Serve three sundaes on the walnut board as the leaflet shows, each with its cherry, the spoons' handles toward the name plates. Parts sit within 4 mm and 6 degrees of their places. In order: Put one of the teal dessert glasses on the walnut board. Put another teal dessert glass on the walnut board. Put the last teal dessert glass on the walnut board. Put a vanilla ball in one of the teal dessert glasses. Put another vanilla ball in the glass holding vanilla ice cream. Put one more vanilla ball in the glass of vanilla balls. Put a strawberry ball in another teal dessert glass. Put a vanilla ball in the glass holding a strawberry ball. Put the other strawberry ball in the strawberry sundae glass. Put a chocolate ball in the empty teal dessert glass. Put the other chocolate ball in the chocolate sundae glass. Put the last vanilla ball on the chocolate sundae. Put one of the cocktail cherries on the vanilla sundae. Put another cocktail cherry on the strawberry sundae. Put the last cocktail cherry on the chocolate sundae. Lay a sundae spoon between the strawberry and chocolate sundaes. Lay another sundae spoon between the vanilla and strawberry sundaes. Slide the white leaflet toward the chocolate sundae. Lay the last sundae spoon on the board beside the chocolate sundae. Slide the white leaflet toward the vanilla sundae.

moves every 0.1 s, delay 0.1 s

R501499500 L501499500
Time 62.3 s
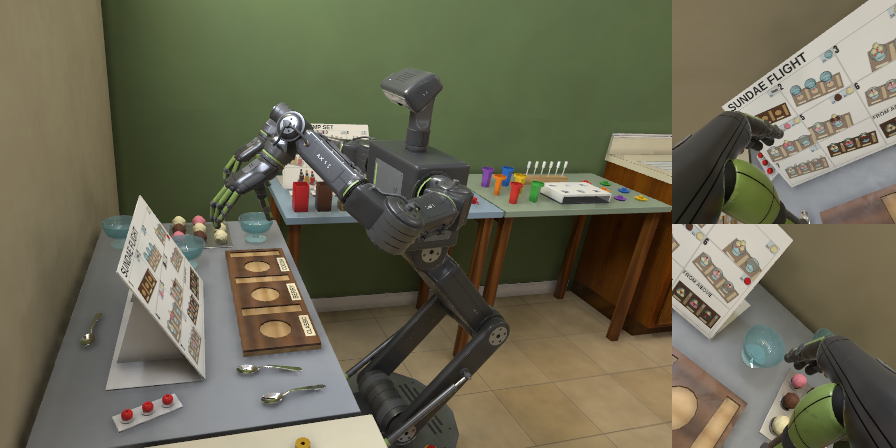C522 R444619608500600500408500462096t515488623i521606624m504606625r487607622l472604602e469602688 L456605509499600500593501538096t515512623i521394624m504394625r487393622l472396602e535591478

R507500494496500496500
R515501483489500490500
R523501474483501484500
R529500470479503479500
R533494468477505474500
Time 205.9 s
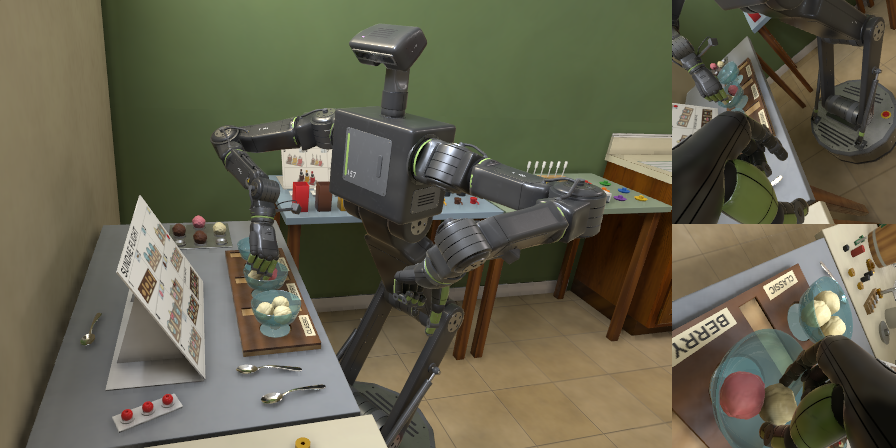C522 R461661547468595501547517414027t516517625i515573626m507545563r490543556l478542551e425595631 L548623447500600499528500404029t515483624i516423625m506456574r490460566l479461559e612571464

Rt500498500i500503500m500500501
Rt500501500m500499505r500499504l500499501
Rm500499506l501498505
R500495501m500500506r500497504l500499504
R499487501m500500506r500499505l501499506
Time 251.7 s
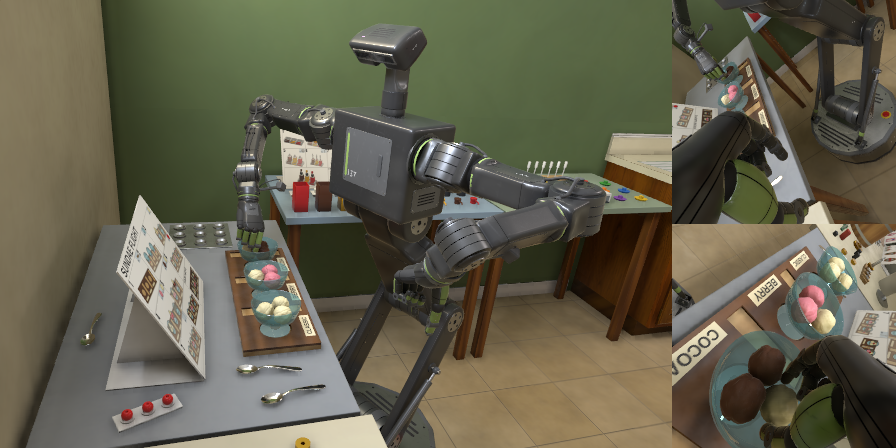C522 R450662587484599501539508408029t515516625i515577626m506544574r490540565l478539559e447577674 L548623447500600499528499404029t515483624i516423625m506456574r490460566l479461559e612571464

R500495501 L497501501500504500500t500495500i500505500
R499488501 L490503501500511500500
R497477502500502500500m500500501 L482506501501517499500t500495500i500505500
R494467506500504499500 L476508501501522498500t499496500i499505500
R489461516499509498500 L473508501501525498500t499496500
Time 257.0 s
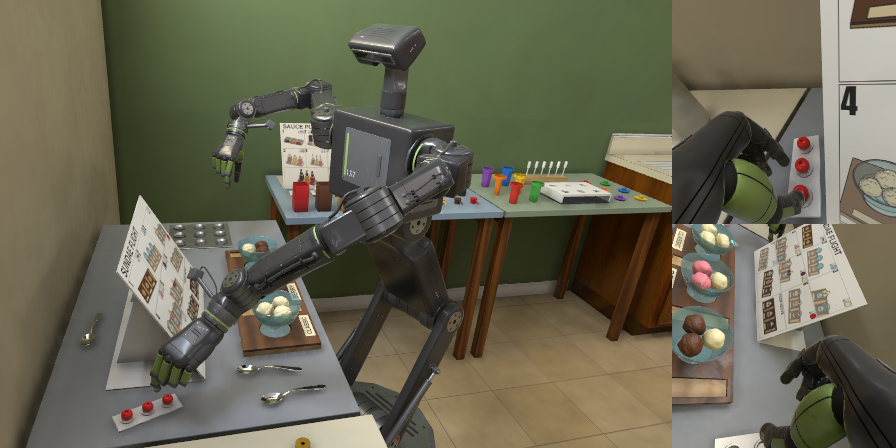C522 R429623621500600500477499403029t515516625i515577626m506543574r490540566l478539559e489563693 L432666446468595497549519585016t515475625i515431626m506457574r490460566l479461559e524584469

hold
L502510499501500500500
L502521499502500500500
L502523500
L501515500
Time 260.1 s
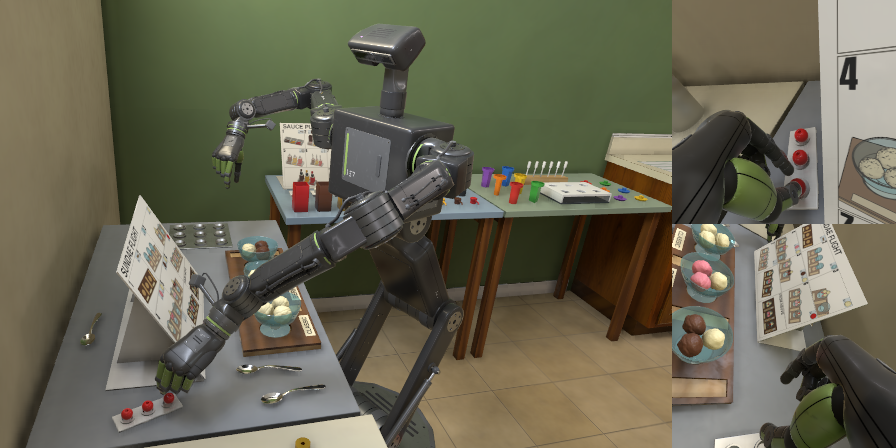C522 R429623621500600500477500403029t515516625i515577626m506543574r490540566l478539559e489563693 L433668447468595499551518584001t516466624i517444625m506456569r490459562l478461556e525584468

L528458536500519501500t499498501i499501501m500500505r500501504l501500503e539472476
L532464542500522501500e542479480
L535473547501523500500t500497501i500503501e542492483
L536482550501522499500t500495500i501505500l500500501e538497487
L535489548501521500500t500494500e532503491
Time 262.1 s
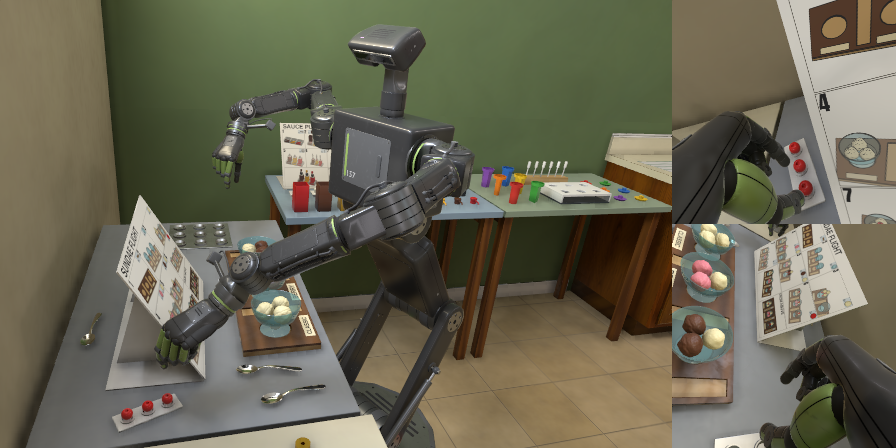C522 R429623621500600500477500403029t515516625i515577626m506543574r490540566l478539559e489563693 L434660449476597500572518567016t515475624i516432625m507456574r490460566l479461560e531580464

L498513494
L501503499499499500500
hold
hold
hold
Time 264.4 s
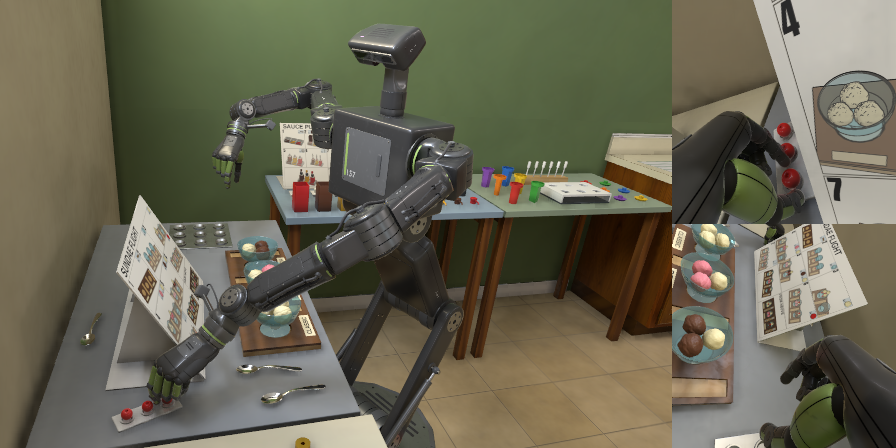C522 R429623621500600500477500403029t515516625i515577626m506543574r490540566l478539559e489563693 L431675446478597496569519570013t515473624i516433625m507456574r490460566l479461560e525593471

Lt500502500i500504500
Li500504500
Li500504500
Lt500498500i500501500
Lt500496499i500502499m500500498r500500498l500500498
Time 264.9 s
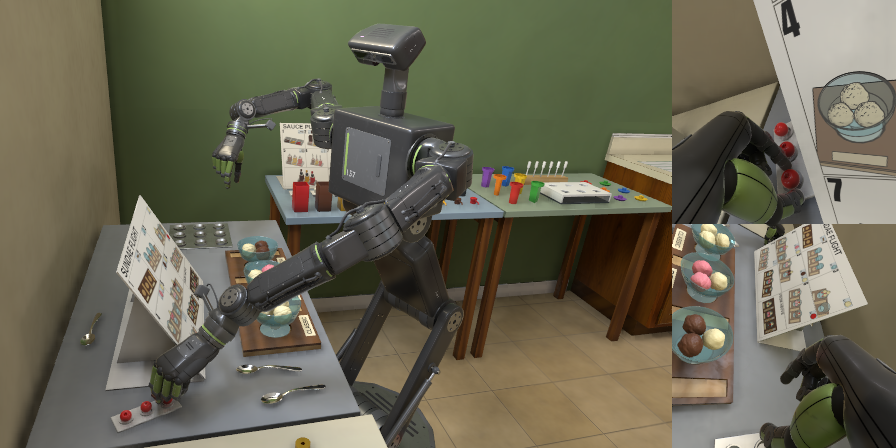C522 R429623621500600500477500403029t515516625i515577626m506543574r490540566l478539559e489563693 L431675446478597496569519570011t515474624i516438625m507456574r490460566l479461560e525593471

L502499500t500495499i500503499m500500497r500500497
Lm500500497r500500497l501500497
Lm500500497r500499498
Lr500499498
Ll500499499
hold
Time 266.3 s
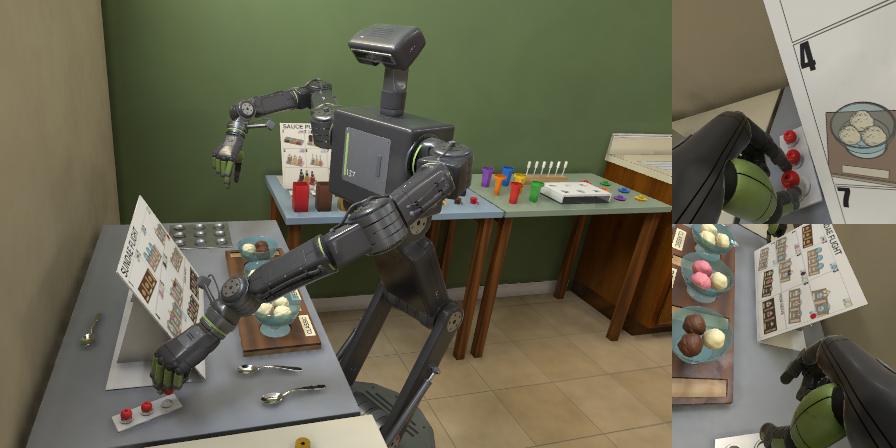C522 R429623621500600500477500403029t515516625i515577626m506543574r490540566l478539559e489563693 L432668447478597496570519568008t515470624i516440625m507456569r490459562l479460556e527587467

L529459537501514500500i500503499
L533465543501516500500
L536473547501516499500e530474488
L537483550500516499500e528488490
L538491552500516499500e529501490
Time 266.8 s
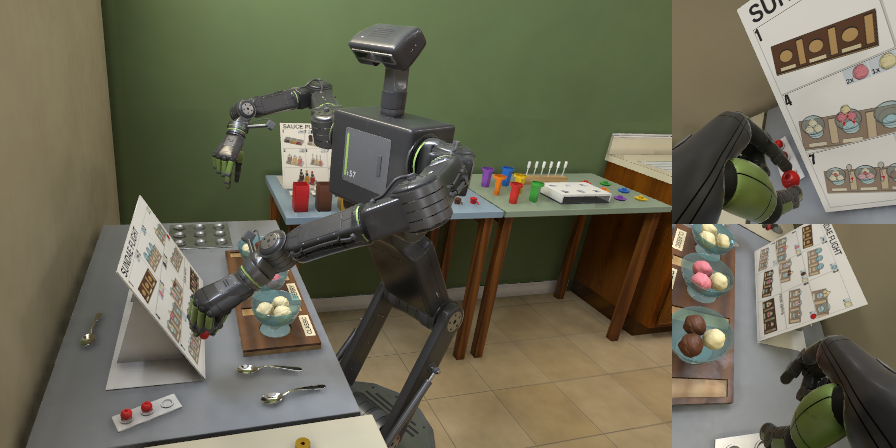C522 R429623621500600500477499403029t515516625i515577626m506543574r490540566l478539559e489563693 L447648467477597502585519550007t515470624i516440625m507456569r490459562l479460556e544571458

L539496552501516500500
L539500552501516500500e524511493
L539502552501516499500e519516496
L537500550500515499500e513510497
L532499542500513500500e509509499
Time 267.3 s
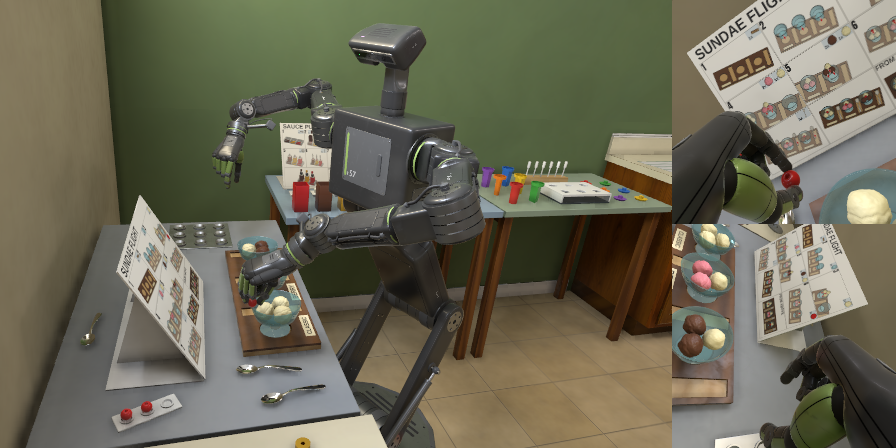C522 R429623621500600500477500403029t515516625i515577626m506543574r490540566l478539559e489563693 L466646495479597508595519524007t515470624i516440625m507456569r490459562l479460556e557575454

L524499532501510500500e509512499
L514500517e507511499
L505500505501502500500
hold
hold
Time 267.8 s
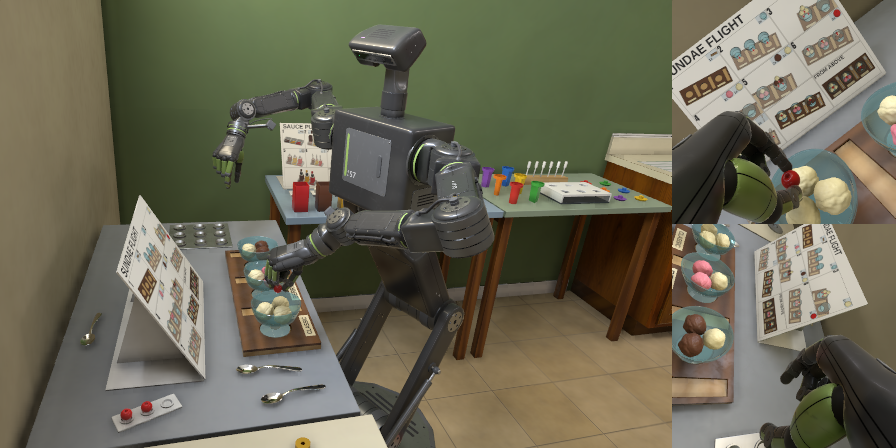C522 R429623621500600500477499403029t515516625i515577626m506543574r490540566l478539559e489564693 L476646510480597511598519510007t515470624i516440625m507456569r490459562l479460556e561580454

hold
hold
L500511501
L500521501
L500521500500500499500
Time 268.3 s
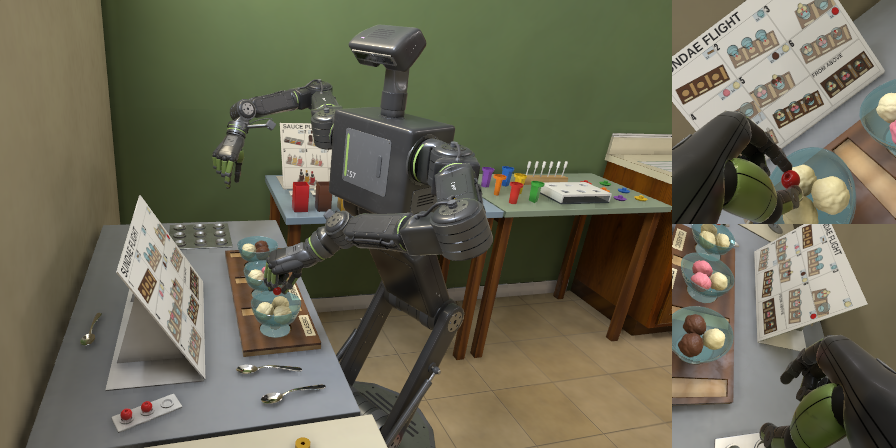C522 R429623621500600499477499403029t515516625i515577626m506543574r490540566l478539559e489564693 L476650510481597511598518509007t515470624i516440625m507456569r490459562l479460556e561581454

L501514499
L501508499500499500500
hold
L501499500
hold
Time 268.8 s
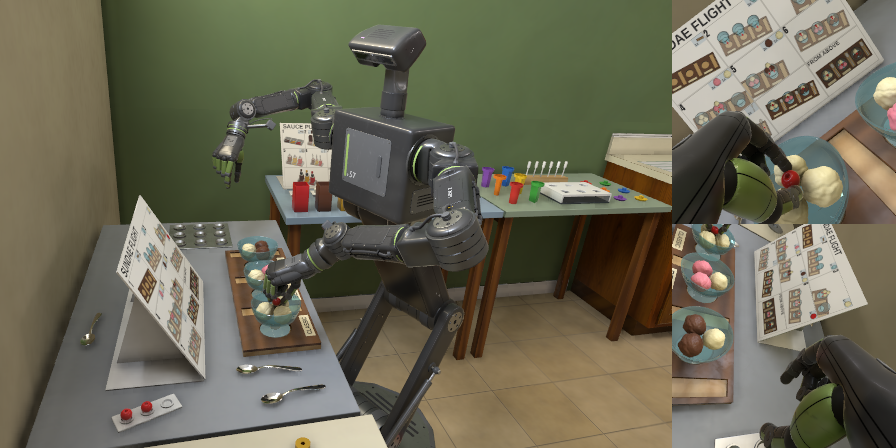C522 R429623621500600500477499403029t515516625i515577626m506543574r490540566l478539559e489564693 L476655510481598511598518510007t515470624i516440625m507456569r490459562l479460556e560587454

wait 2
Lt500498500i500501500
Lt501500500i500501500
Lt500502500i500498500
Lt500504500i500497500
hold
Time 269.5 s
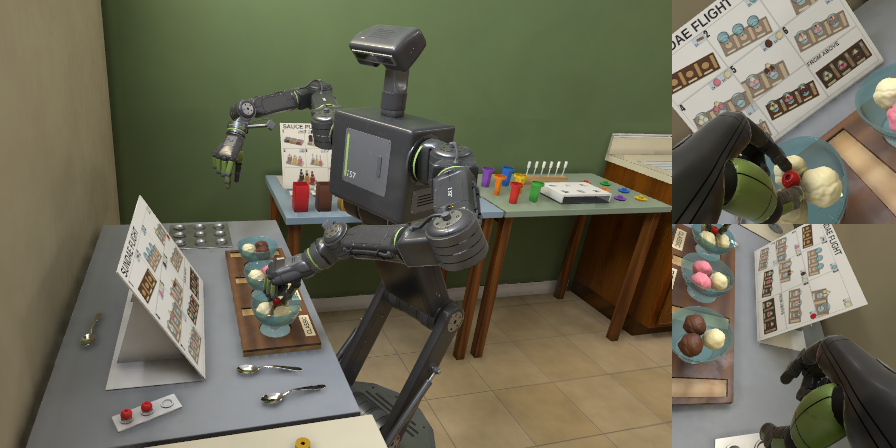C522 R429623621500600500477499403029t515516625i515577626m506543574r490540566l478539559e489564693 L476655510481598511598518510009t515471625i516439625m507456569r490459562l479460556e560587454

Lt500501500i500496500m500500502r500500502l500500501
Ll500500502
Li499497500m500500502r500500502
L501495499m499500502r500500502l500500502
L501487499
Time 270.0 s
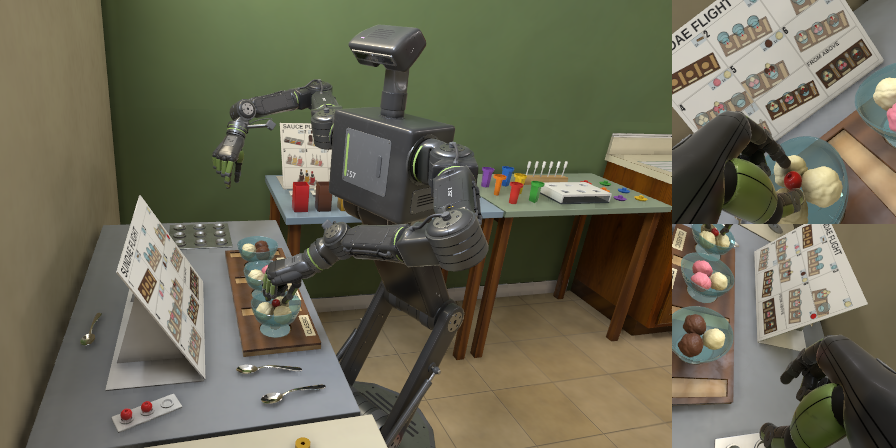C522 R429623621500600500477499403029t515516625i515577626m506543574r490540566l478539559e489564693 L476655510481598511598518510013t515473624i515434625m507456571r490459564l478460558e560587454

L499482492500498500500m500500502
L496482479501494500500r500501501l500501501
L492490463502489499500
L489502450503485499500m500500501l501501501
L484510444503483499500
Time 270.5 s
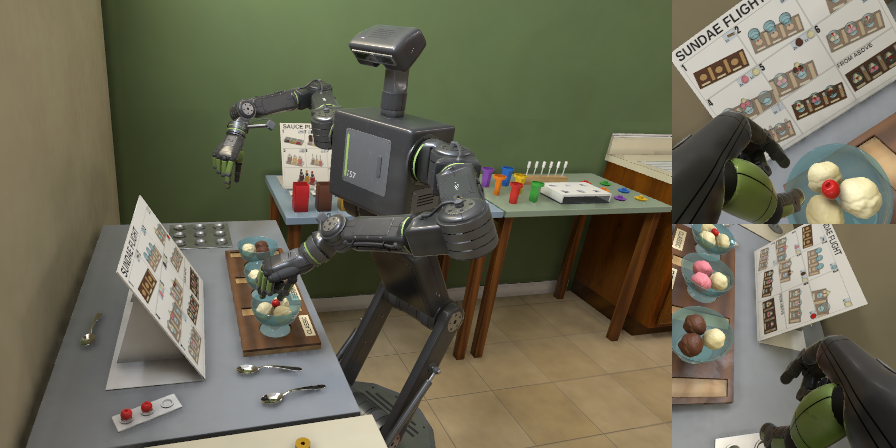C522 R429623621500600499477499403029t515516625i515577626m506543574r490540566l478539559e489564693 L473648499481598511596517522013t515473624i515433625m507456573r490460566l478461559e563581453

L480513444503482499500
L475513446503482500500
L472513449502482500500e482506503
L468513452502482500500e474506505
L463513454502482501500e467509508
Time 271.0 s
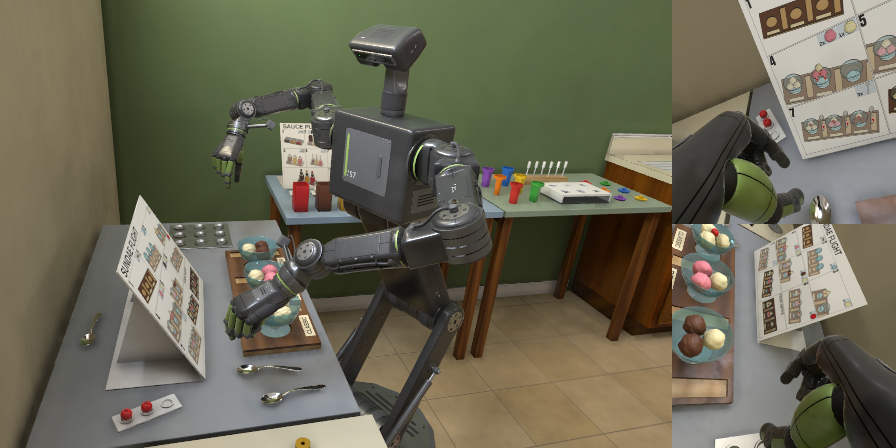C522 R429623621500600500477499403029t515516625i515577626m506543574r490540566l478539559e489564693 L461656470479597510584513553013t515473624i515433625m507456574r490460566l479461560e561583454

L460513457503482501500
L458513461503482501500
L455512465502482501500
L455512469502483501500
L458510473501485501500
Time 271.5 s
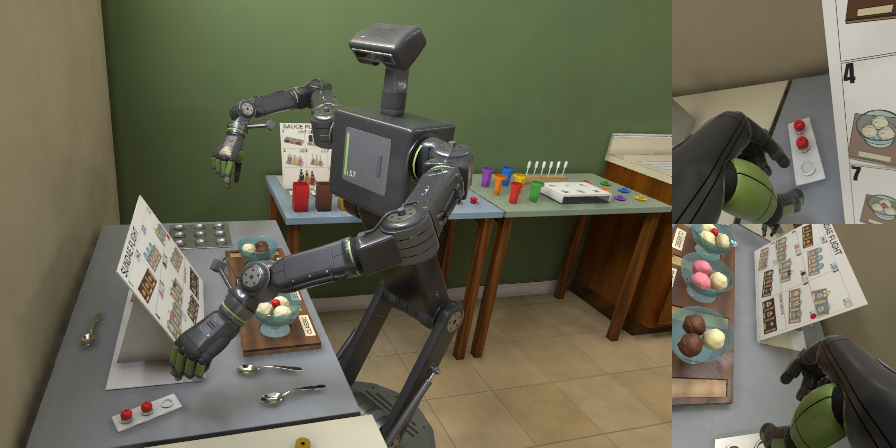C522 R429623621500600500477500403029t515516625i515577626m506543574r490540566l478539559e489563693 L438663448475596508562510577013t515473624i515433625m507456574r490460566l479461560e540589461

L465508479501487501500
L475505487500491501500
L489501495499495501500
L498499499
hold
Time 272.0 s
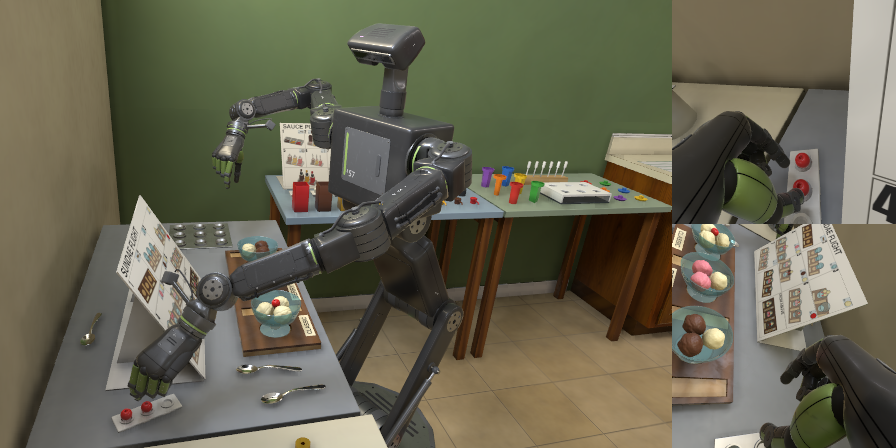C522 R429623621500600500477500403029t515516625i515577626m506543574r490540566l478539559e489563693 L425666439473596505548509587013t515473624i515433625m507456574r490460566l479461560e521596475

hold
hold
hold
L501499501
L501499501
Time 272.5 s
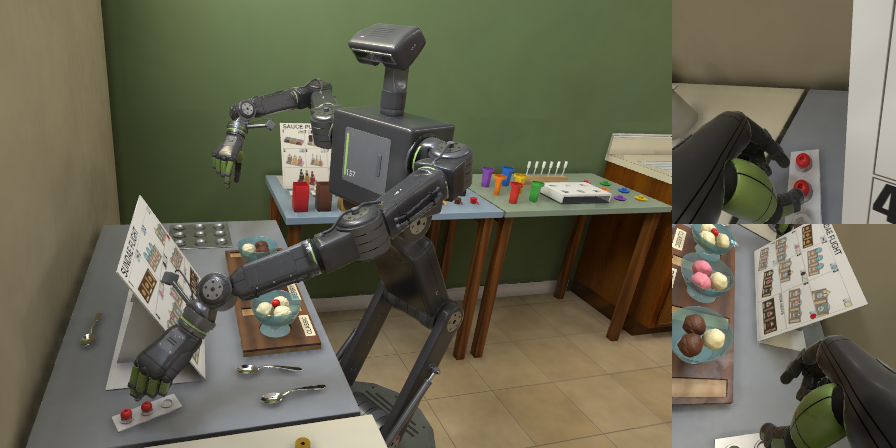C522 R429623621500600500477500403029t515516625i515577626m506543574r490540566l478539559e489563693 L425666439472596505548509587013t515473624i515433625m507456574r490460566l479461560e520596475

hold
hold
L501510500501501501500t500502500i500498500
L501521499
L501522499
L501514499
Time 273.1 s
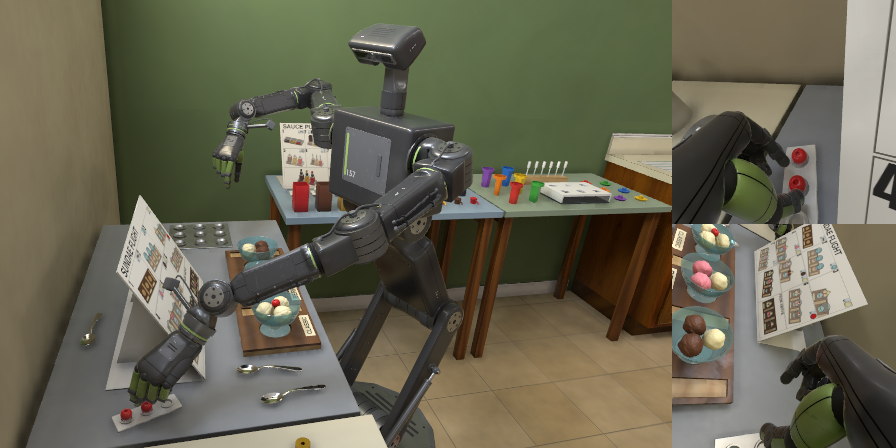C522 R429623621500600500477500403029t515516625i515577626m506543574r490540566l478539559e489563693 L424671440472596506549509587015t515474625i515432625m507456574r490460566l479461560e519599477

L501507500
hold
L502499500
hold
Lt500494500i500504500
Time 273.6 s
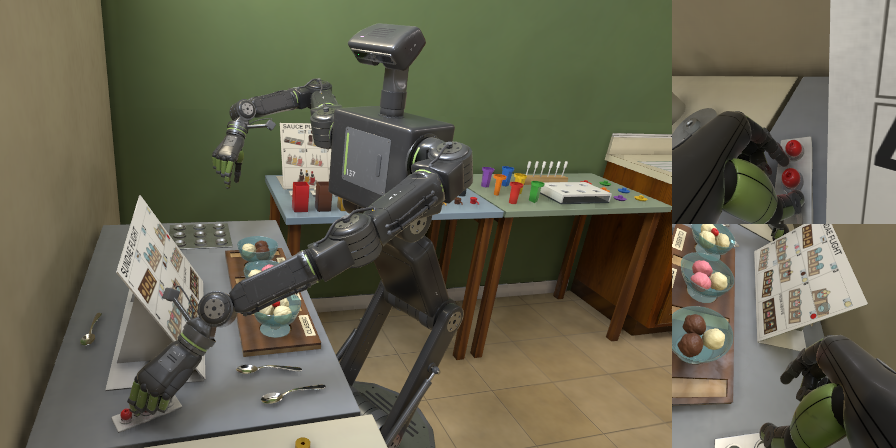C522 R429623621500600500477500403029t515516625i515577626m506543574r490540566l478539559e489563693 L424675440472596506549509587016t515475624i515432625m507456574r490460566l479461560e517602481

hold
hold
Lt500495500i500504500
Lt500496500
Lt500498500i500502500
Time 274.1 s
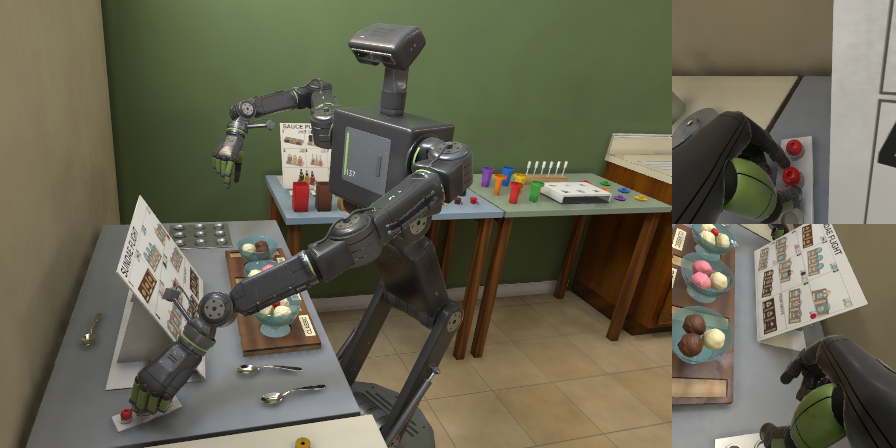C522 R429623621500600500477500403029t515516625i515577626m506543574r490540566l478539559e489563693 L424676439472596506549509587008t515469625i515435625m507456574r490460566l479461560e517602481

Lt500497499i501503499m500500499r500500499l500500499
Lm500500497r500500498l500500498
Lt500495499i501504499r500500497
Lm500500497l500500498
Lr500499498l500499498
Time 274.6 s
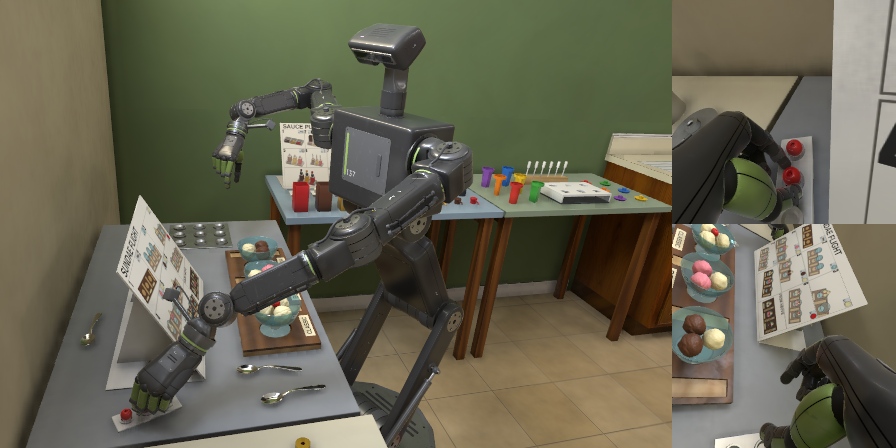C522 R429623621500600500477500403029t515516625i515577626m506543574r490540566l478539559e489563693 L424676439472596506549509587006t515467625i516436625m507456572r490460564l479461558e517602481

Li500504499m500500498
hold
hold
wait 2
L502499499
hold
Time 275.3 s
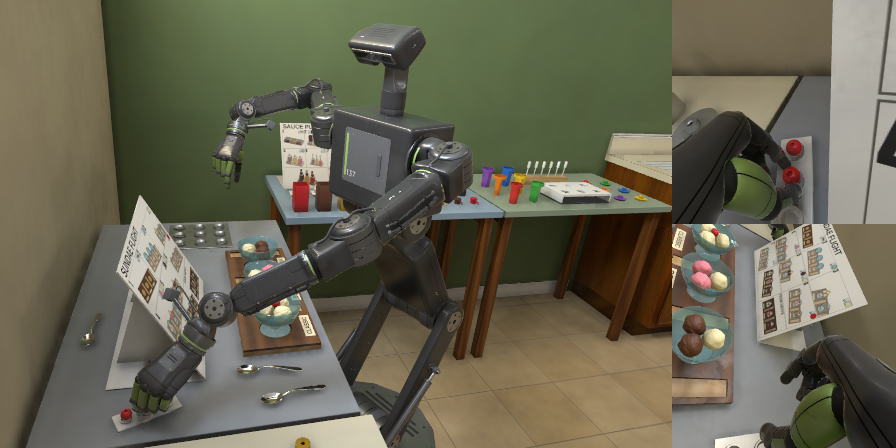C522 R429623621500600500477500403029t515516625i515577626m506543574r490540566l478539559e489563693 L424676439472596506549509587006t515467625i515436625m507456569r490459562l479460556e517602481

hold
hold
L501490500
L502480501
L508471507500502500500
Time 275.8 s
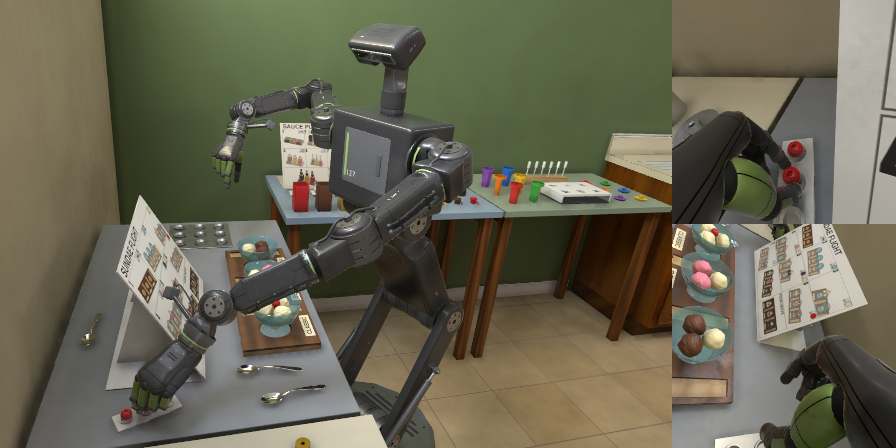C522 R429623621500600500477500403029t515516625i515577626m506543574r490540566l478539559e489563693 L424673439472596506549509587006t515467625i515436625m507456569r490459562l479460556e518601480

L515469516499504499500
L522468525499505499500
L528470533499506499500
L532472539499508499500
L534473545498509499500
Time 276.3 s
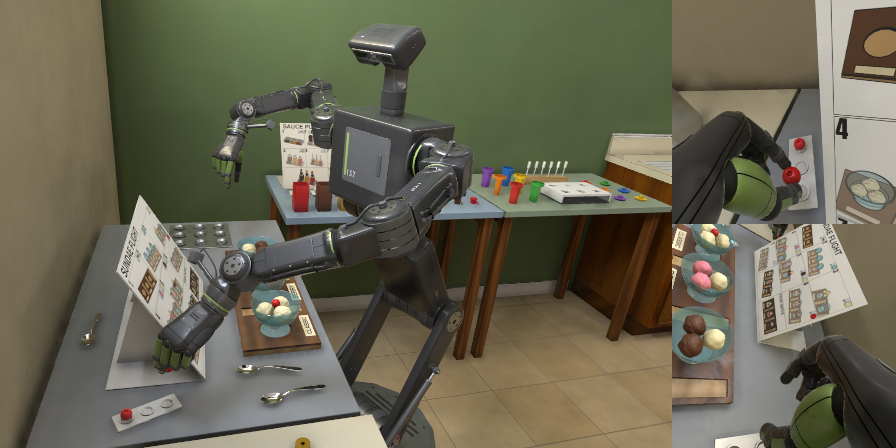C522 R429623621500600500477499403029t515516625i515577626m506543574r490540566l478539559e489563693 L434657451473596506556511582006t515467625i515436625m507456569r490459562l479460556e532588465

L534475549498509499500
L533479552498510499500
L531484555498510499500
L529490557499509499500e504494498
L526493560499509499500e496497501
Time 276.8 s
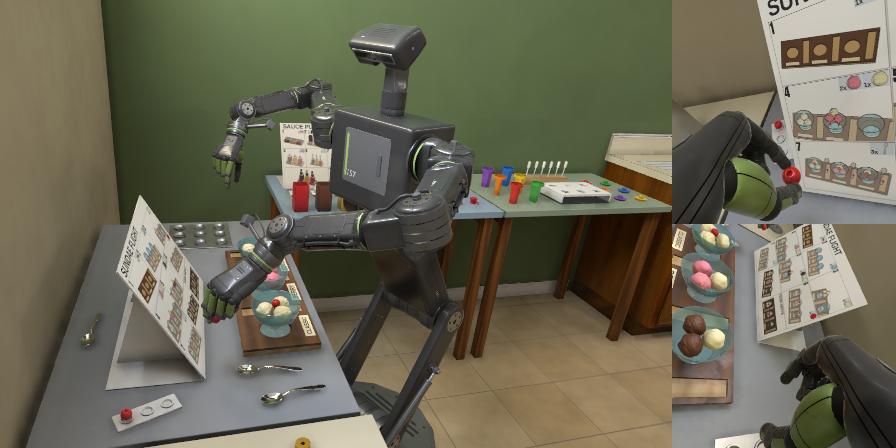C522 R429623621500600499477499403029t515516625i515577626m506543574r490540566l478539559e489563693 L451647478475597505569514571006t515467625i515436625m507456569r490459562l479460556e544581458

L524497561498509499500e487500505
L522499562498510499500e480504509
L519499562498509499500
L516500563498509499500
L513499563498509500500
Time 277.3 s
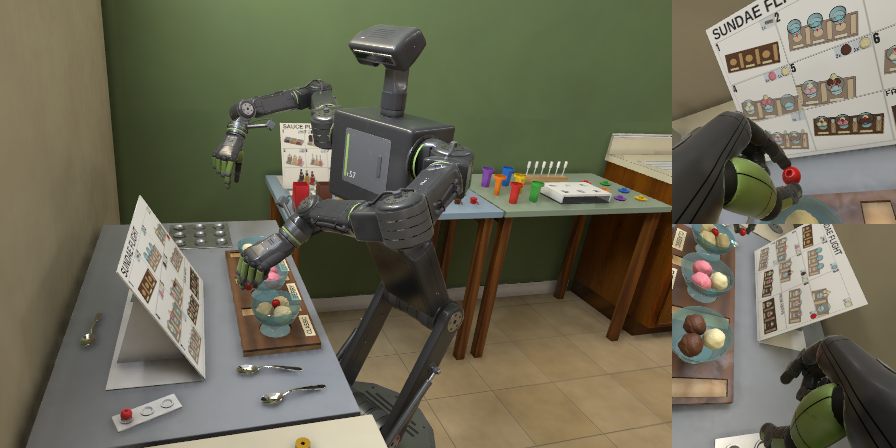C522 R429623621500600500477500403029t515516625i515577626m506543574r490540566l478539559e489564693 L461646511477597505579516559006t515467625i515436625m507456569r490459562l479460556e537582461

L511499563498509500500
L508499562498509500500
L506499558498508500500
L505499548498507500500
L504499532499505500500
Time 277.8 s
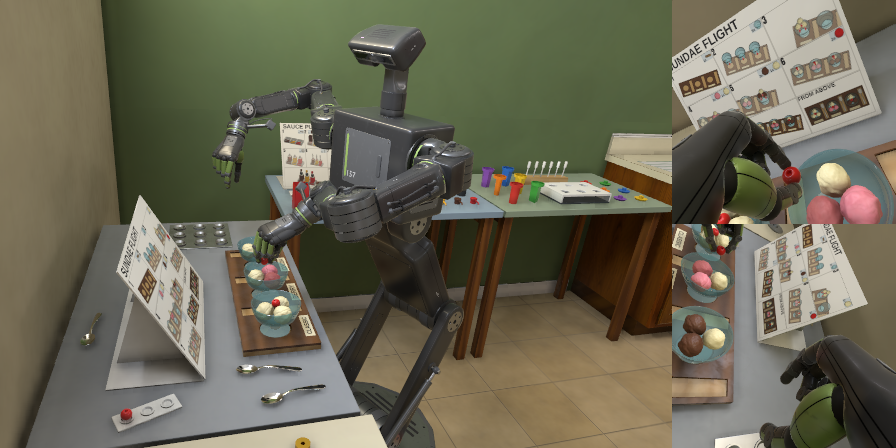C522 R429623621500600500477500403029t515516625i515577626m506543574r490540566l478539559e489563693 L465646544477597505587518545006t515467625i515436625m507456569r490459562l479460556e516588477

L503499514
hold
L501499499
hold
L500505500
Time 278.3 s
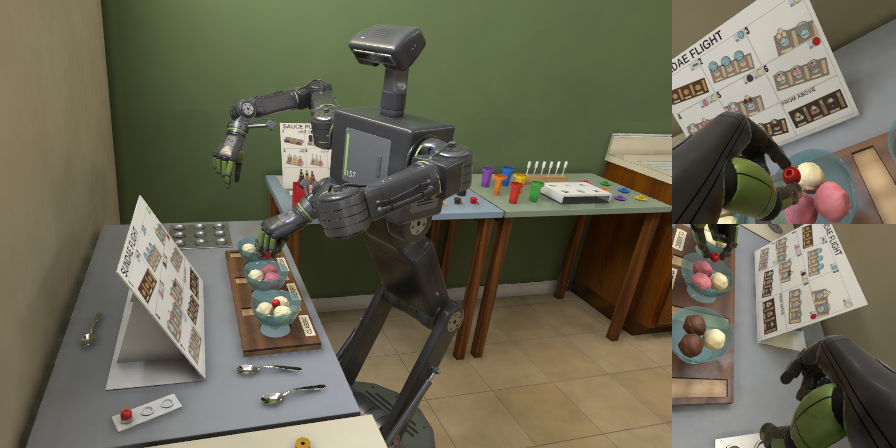C522 R429623621500600500477500403029t515516625i515577626m506543574r490540566l478539559e489563693 L466645550477597505589518542006t515467625i515436625m507456569r490459562l479460556e511589483

L500517499499499500500
L500523499
L501520499
L501513499
hold
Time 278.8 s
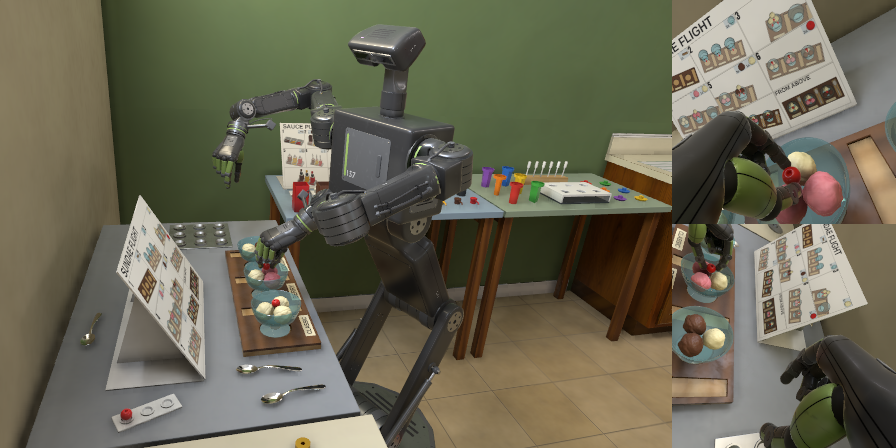C522 R429623621500600499477499403029t515516625i515577626m506543574r490540566l478539559e489563693 L466654550478597504588518543006t515467625i515436625m507456569r490459562l479460556e510593484

L501501499
hold
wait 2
Lt500497499i500503500
Lt500499500i500501500
Lt500501500i500499500
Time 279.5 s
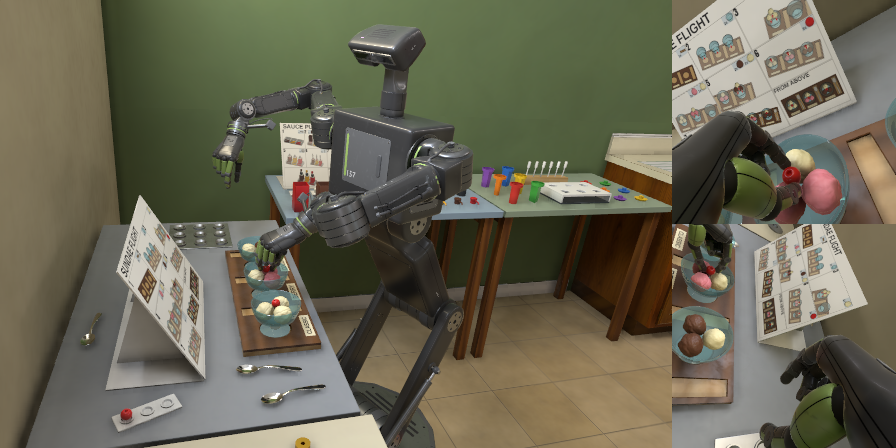C522 R429623621500600500477499403029t515516625i515577626m506543574r490540566l478539559e489563693 L465655549478597504588519543006t515467625i515436626m507456569r490459562l479460556e511594484

Lt500503500i500497500
L501499500t500504500i500496500
hold
Lt500504500i500501500m500500502r500500502l500500501
Li500501500l500500502
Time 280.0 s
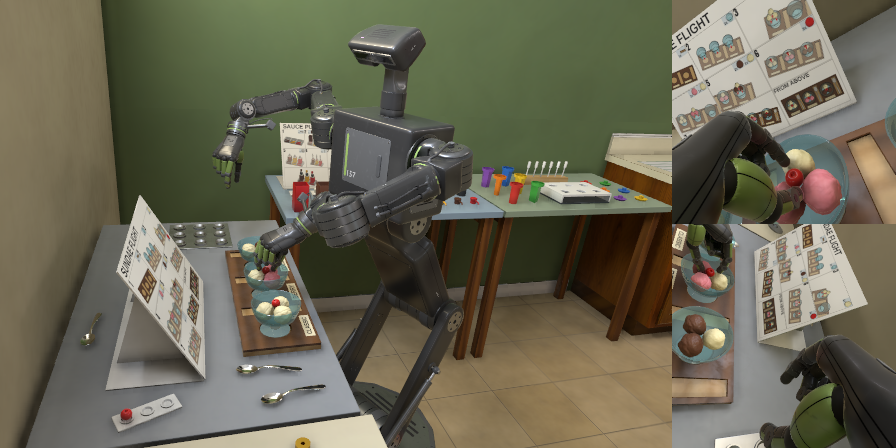C522 R429623621500600500477499403029t515516625i515577626m506543574r490540566l478539559e489563693 L465655550477597504588519543012t515471625i515432626m507456569r490459562l479460556e511594485

L501498500l500501503
L501491499m499500502r500500502
L502483498
L507476487500494499500m500500502
L512473474499488498500m500500502
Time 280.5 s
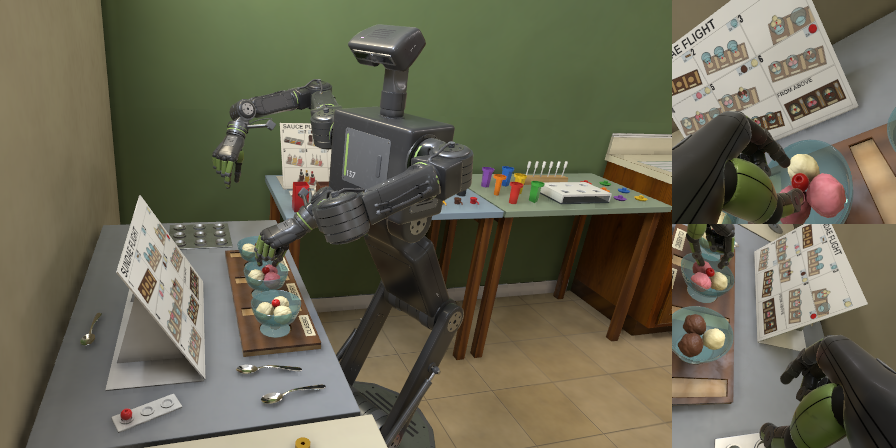C522 R429623621500600499477499403029t515516625i515577626m506543574r490540566l478539559e489563693 L466651549478597504588518544014t515473625i515433626m506456572r490459565l478461559e511592484

L519473461499482497500
L523474452500477496500r500501501e513470480
L525475447500475496500e513451480
L525475447500475497500e518447481
L527475447500476496500e525443483
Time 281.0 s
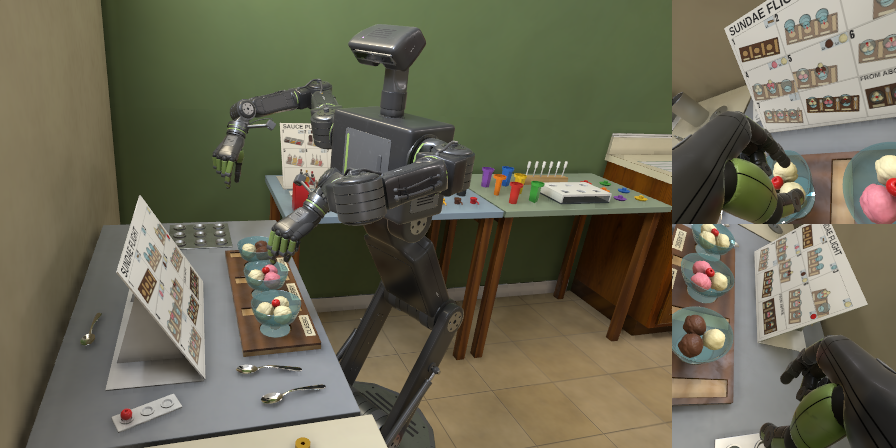C522 R429623621500600500477500403029t515516625i515577626m506543574r490540566l478539559e489563693 L477637526483598497567514573014t515473625i515433626m506456574r490460566l478461559e517578474

L529476448501477496500e532440485
L531477448501478497500e541453482
L532478448501479497500
L535481449501480496500
L537483450501481497500
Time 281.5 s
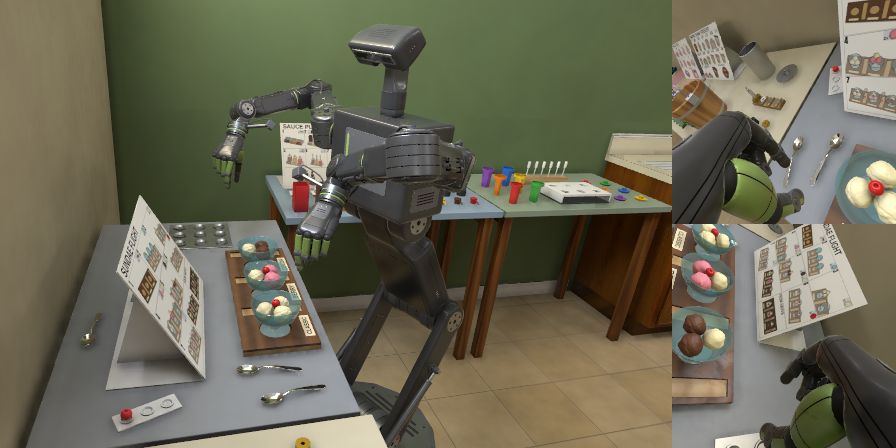C522 R429623621500600499477499403029t515516625i515577626m506543574r490540566l478539559e489563693 L493625498490599494534509594014t515473625i515433626m506456574r490460566l478461559e537554464

L541488452501482497500
L543492453501482498500
L545495455502483498500
L547498457502483498500e569511498
L548500458501483498500
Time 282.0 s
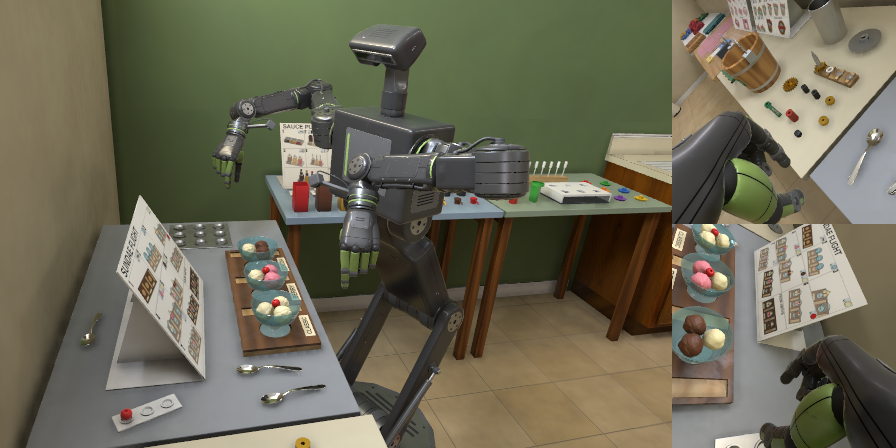C522 R429623621500600499477499403029t515516625i515577626m506543574r490540566l478539559e489563693 L516620474496600495502505600014t515473625i515433626m506456574r490460566l478461559e573555455

L548501458501483498500
L548503459502484498500
L547504462501485499500
L541503467501486499500
L531502475501489499500
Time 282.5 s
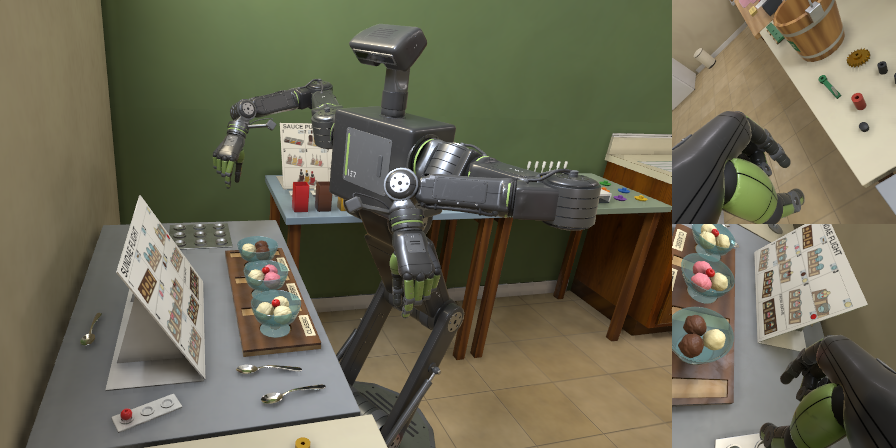C522 R430623621500600499477499403029t515516625i515577626m506543574r490540566l478539559e489563693 L542622453499600498472501596014t515473625i515433626m506456574r490460566l478461559e608568462

L517501485500494499500
hold
hold
hold
hold
